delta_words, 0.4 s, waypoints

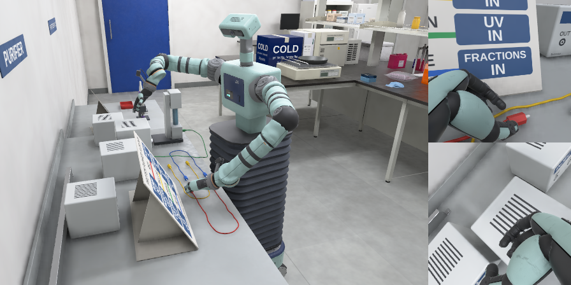R -357 476 1497, -15 52 -84, -52 68 52, 16, tips 14 19 91, 14 59 91, 5 36 62. L -84 708 1186, -29 69 67, 92 0 39, 10, tips 13 -24 104, 13 -57 105, 6 -36 62. Base. Camera 1582, 0 39 92, 100 -1 0

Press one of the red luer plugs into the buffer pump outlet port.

R right 0 open 1t500500500i500500500m500500500 L left 3 down 14 away 9 tipaway 0 close 3t499502500i500501500m500500501 B500500500
